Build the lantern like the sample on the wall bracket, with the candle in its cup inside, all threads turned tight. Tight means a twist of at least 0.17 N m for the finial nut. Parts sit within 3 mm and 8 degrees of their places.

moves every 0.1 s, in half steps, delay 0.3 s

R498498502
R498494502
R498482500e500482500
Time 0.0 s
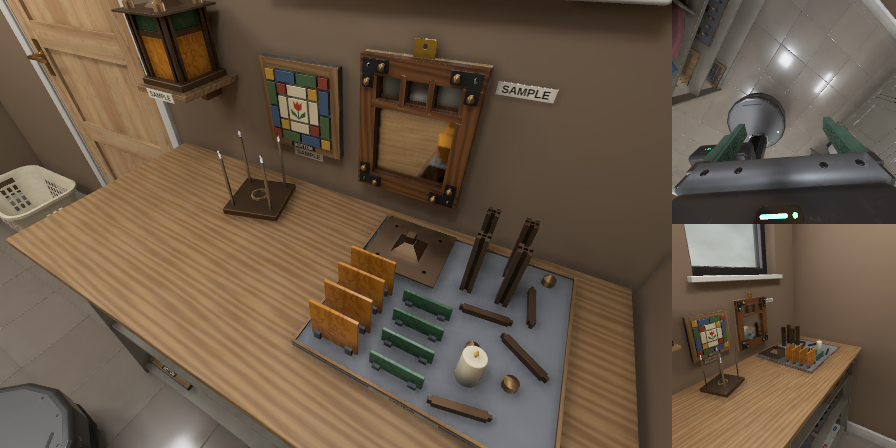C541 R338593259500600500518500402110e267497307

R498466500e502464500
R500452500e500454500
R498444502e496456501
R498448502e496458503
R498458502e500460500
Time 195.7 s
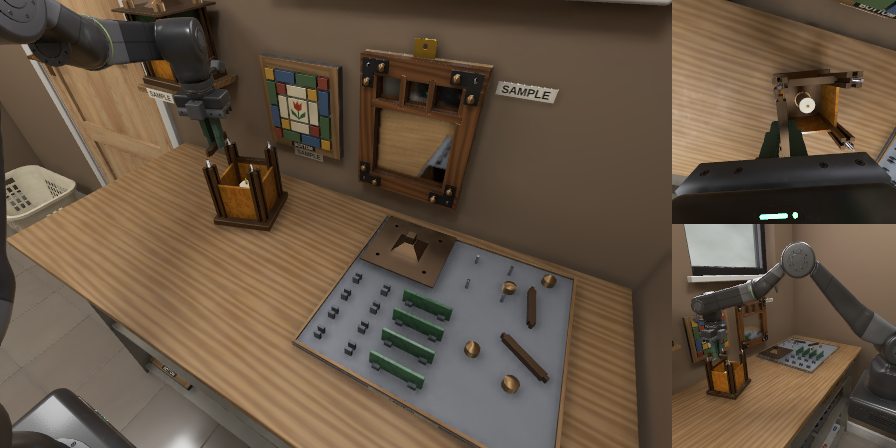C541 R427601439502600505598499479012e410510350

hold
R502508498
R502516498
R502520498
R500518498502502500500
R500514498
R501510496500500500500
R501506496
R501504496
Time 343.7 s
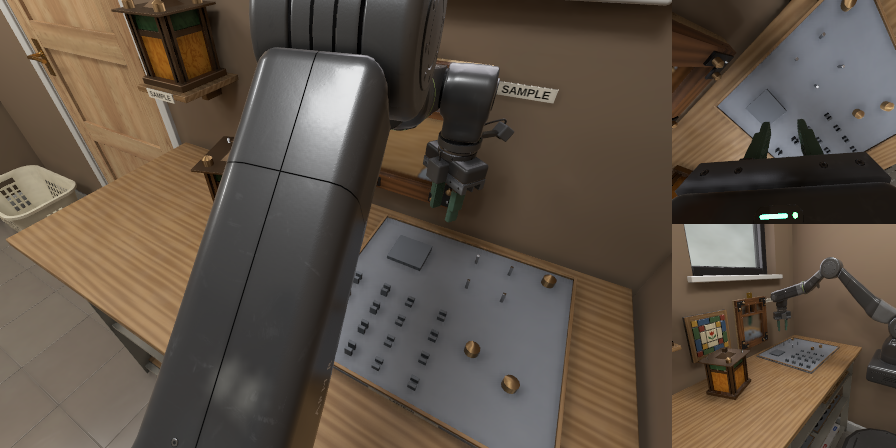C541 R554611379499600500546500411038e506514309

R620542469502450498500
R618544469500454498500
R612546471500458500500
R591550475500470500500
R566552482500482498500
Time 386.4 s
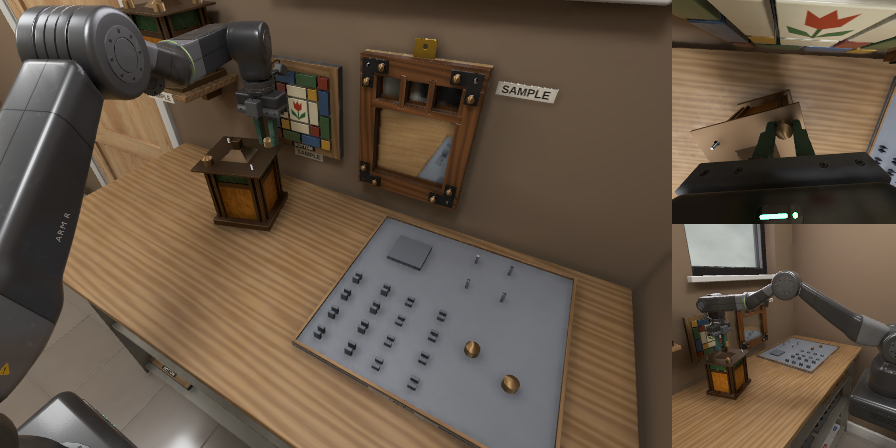C541 R457606447500600500588500452024e426529360

R497498495500608502500
R497498495500606502500
R495498497502600502500
R495498497502594500500
R497498496500588500500
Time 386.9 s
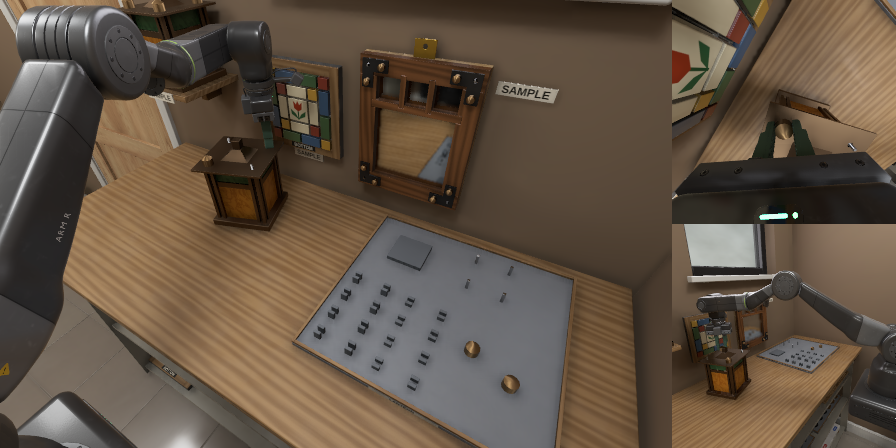C541 R457606446501600500518500402024e426529360

R497498496500580502500
R499498496500574502500
R499498496500568500500
R499498494500562500500
R499498496500554500510
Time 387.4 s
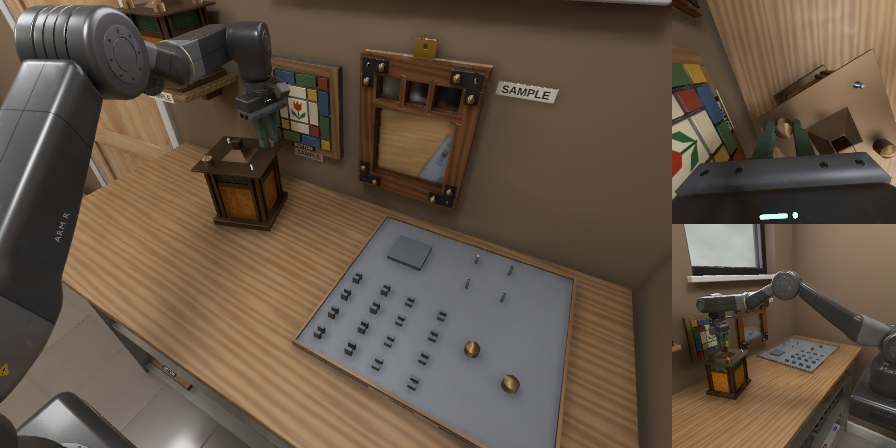C541 R456606446500600500432500427024e426528360

R499498496500534500507
hold
hold
hold
hold
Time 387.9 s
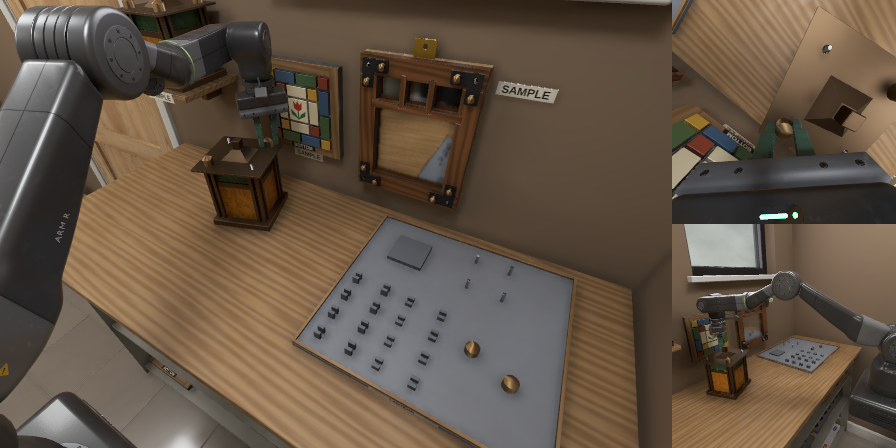C541 R456606446500600500405500467024e426529360

R499498496
hold
hold
hold
R502482498
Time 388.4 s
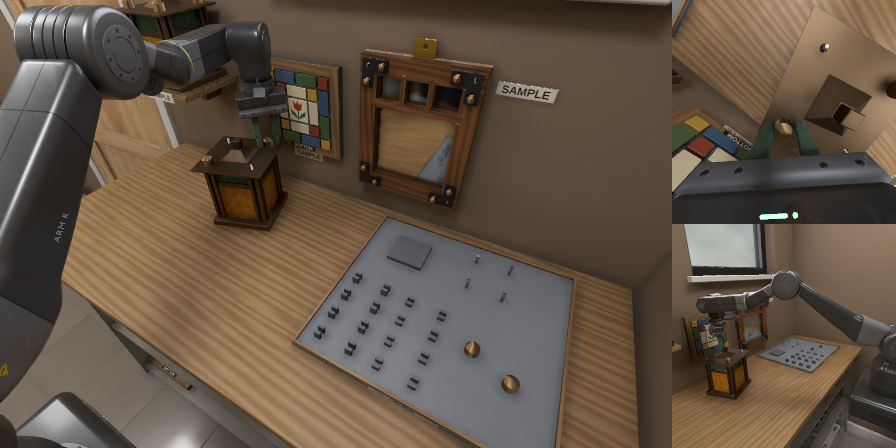C541 R456606446500600500405501470032e426528360

R503462495500500502506
R510444488500494502500
R521440473500484500500
R540460449500470500500
R562488424500458500500
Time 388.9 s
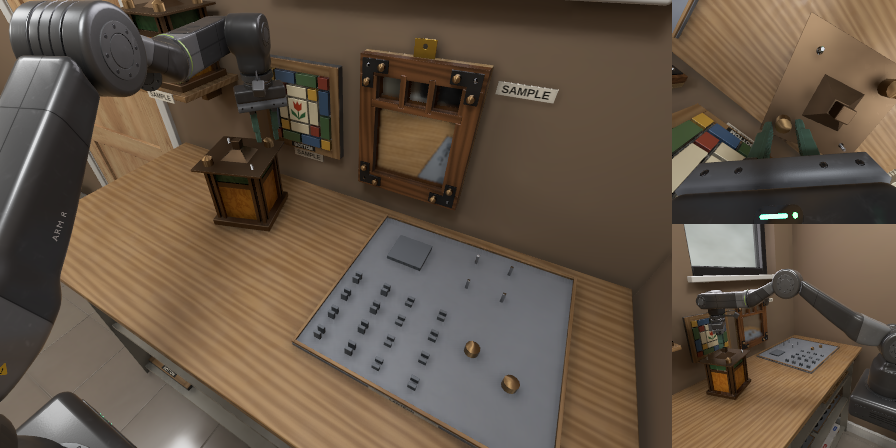C541 R456602446500600500405500470032e426527359

R577512408500450500500
R582524403500448500500
R584530401500444500500
R584530401500442500500
R582530403500438498500
